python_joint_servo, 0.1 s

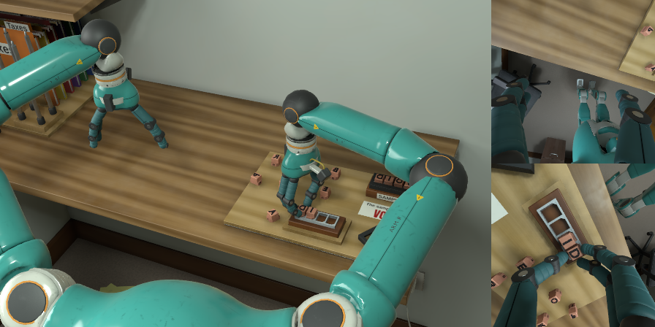R joints 122 60 -77 95 -71 95 103, 506 -129 942, -10 2 -99, -76 65 9, 15, tips 0 -16 144, 12 19 147, -12 12 145. L joints 154 74 -99 91 -57 101 -42, 490 224 1106, 0 0 -100, 0 -100 0, 126, tips 0 75 145, 12 -74 147, -12 -74 147. Torso joints 377. Camera -449 -288 1867, 74 21 -64, 20 -98 -9
right.servo_j([2.121, 1.052, -1.338, 1.665, -1.246, 1.653, 1.805])
right.gripper.move(0.015)
right.move_thumb(0.000, -0.016, 0.144)
right.move_index(0.012, 0.019, 0.147)
right.move_middle(-0.012, 0.012, 0.145)
left.servo_j([2.694, 1.295, -1.735, 1.596, -0.994, 1.761, -0.734])
left.gripper.move(0.126)
left.move_thumb(0.000, 0.075, 0.145)
left.move_index(0.012, -0.074, 0.147)
left.move_middle(-0.012, -0.074, 0.147)
torso.move(0.377)

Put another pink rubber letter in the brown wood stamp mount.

right.servo_j([2.156, 1.034, -1.317, 1.652, -1.232, 1.677, 1.800])
right.gripper.move(0.033)
right.move_thumb(0.000, -0.025, 0.145)
right.move_index(0.012, 0.025, 0.147)
right.move_middle(-0.012, 0.023, 0.146)
left.servo_j([2.695, 1.297, -1.735, 1.597, -0.994, 1.761, -0.734])
